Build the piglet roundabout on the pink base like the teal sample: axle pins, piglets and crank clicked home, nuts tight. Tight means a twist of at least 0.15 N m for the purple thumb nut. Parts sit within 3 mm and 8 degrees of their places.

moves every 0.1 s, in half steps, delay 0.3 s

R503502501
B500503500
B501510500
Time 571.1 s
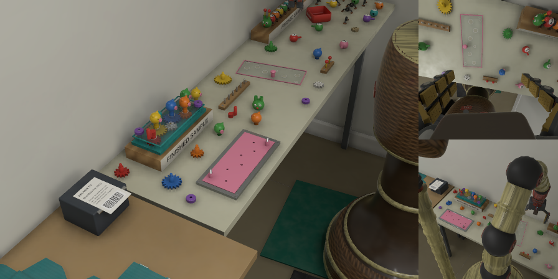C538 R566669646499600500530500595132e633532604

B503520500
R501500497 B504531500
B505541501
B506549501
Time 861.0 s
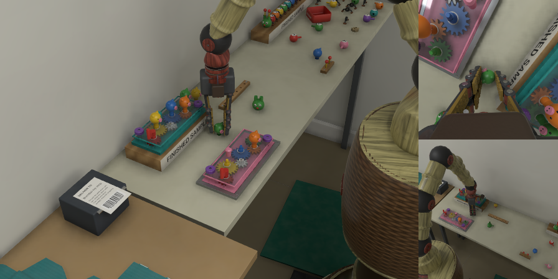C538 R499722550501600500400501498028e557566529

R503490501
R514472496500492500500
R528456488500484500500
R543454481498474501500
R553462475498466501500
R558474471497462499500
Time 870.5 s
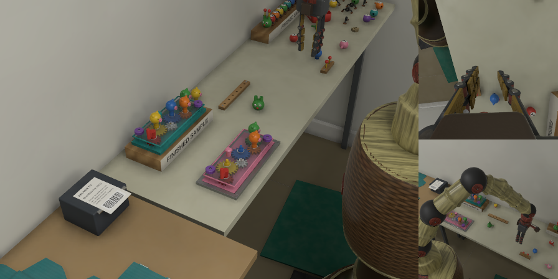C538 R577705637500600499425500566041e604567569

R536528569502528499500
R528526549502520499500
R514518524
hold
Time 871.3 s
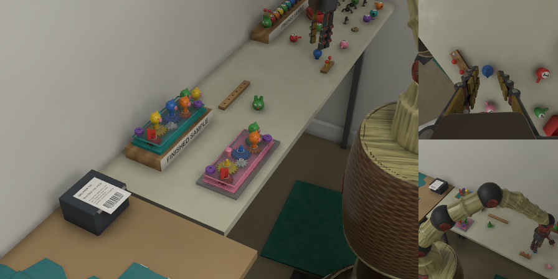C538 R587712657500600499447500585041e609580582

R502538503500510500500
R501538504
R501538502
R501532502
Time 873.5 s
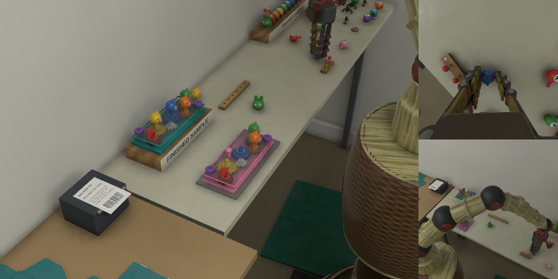C538 R588722657500600500452500588031e608586585

R502494503
R502482503
R502468503
R500460500
R493454486500508500500
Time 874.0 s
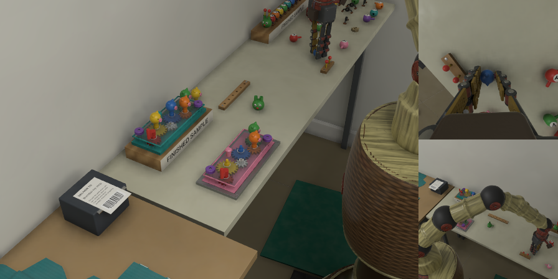C538 R588720657500600500452500588031e608585585

R483456468498520501500
R469456442497534499500
R456458423497544499500
R450460411499552498500
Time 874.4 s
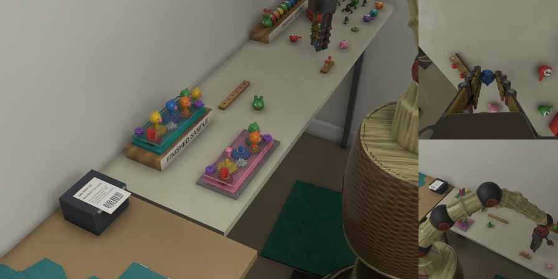C538 R586711654500600501457499590031e608577579

R450466406500554500500
R450470406498554501500
R449474404498556501500
R449476404496556501500
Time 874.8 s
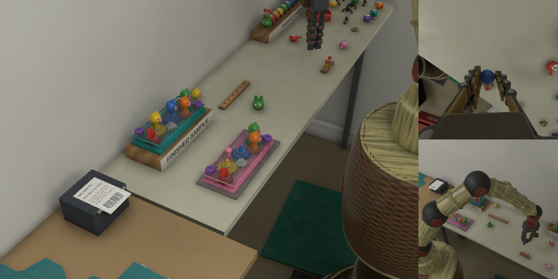C538 R576702636501600501490499600031e604565566

R448478403497556499500
R448480403498556501500
R448482403498556501500
R448482403498556501500
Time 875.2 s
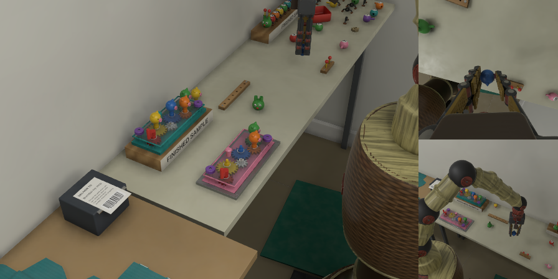C538 R565696616501600501529499596031e600556553

R448484403498556501500
R448486403498558501500
R448488403497558502500
R446490404497556502500
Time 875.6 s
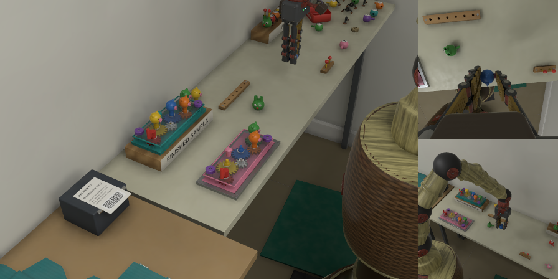C538 R552692593501600501568499573031e598549539

R448494403498556501500
R448496403498558501500
R446498401498558501500
R446502401497556502500
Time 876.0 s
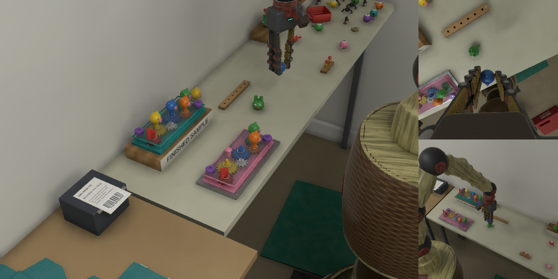C538 R542690575501600501589499545031e596545527

R445504402498556501500
R446510404498556501500
R446516404498556501500
R449524404497556502500
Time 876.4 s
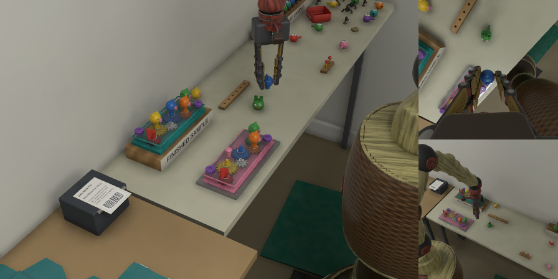C538 R531690554501600501600499506031e593544518

R450534406497556502500
R452550414499550503500
R459566427499542503500
R472572451498528501500
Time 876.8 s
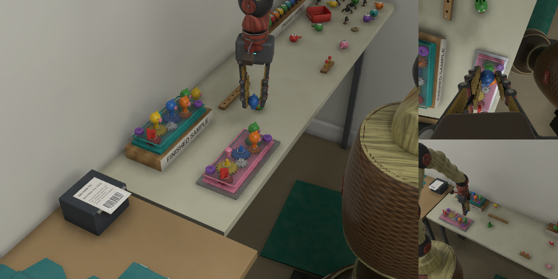C538 R520694534501600500594499467031e587545512

R486566476497516502500
R496544493
R500522500
R502508503
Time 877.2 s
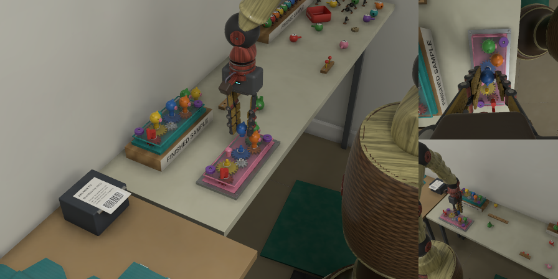C538 R514707523501600500585499447031e575551510

R504506502500500500500
R502504503
hold
hold
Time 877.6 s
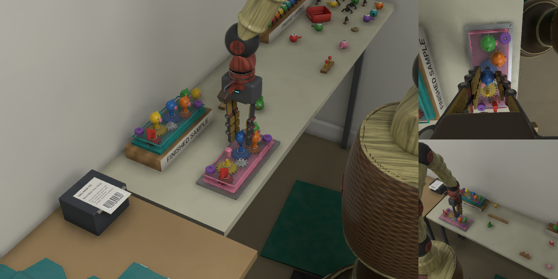C538 R514710522500600500584500446031e574552511

hold
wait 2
R504504502
R506506501
R506508501
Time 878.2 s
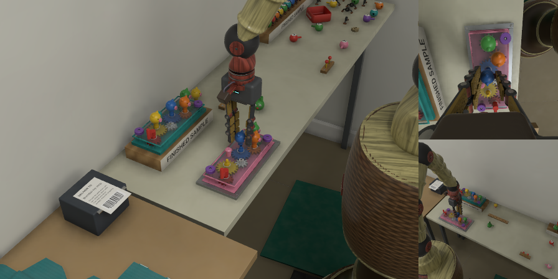C538 R513710522500600500584500446031e573552511

R504510502
R502512503
R502514503
R502514503
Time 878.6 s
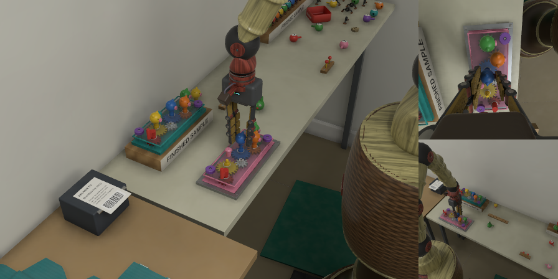C538 R514711522500600500584500446031e573553511

R504514502
R504510502
hold
hold
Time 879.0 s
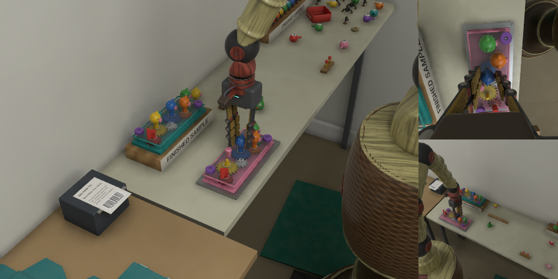C538 R514713522500600500584500446031e571554511

R502506503499500498510
R502502503499500498508
hold
R504502502498500501500
